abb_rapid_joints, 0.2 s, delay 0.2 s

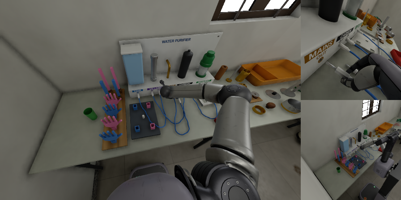R joints 100 45 54 97 54 81 -20, 554 -270 44, 39 0 -92, 0 -100 0, 3, tips 13 28 104, 13 51 105, 6 37 55, -8 34 50. Torso joints 805. Base. Head -11 53. Camera 124 -16 620, 59 -11 -80, -19 -98 0
MoveAbsJ [99.5,45.4,53.6,96.6,54.0,80.7,-19.7], vmax, fine, tool0;
g_MoveTo 3.2;
Set_thumb [13.1,27.9,104.2];
Set_index [13.1,50.7,104.9];
Set_middle [5.8,36.6,55.5];
Set_ring [-8.1,33.8,50.4];
Set_torso [805.4];
Set_base [0.0,0.0,0.0];
Set_head [-11.1,53.0];

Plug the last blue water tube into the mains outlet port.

MoveAbsJ [98.8,42.1,54.7,90.8,59.3,81.9,-24.2], vmax, fine, tool0;
g_MoveTo 0.0;
Set_thumb [13.8,36.6,101.5];
Set_index [14.0,42.6,102.2];
Set_middle [5.8,37.7,52.6];
Set_ring [-8.1,34.9,47.7];
Set_base [-0.1,0.0,0.0];
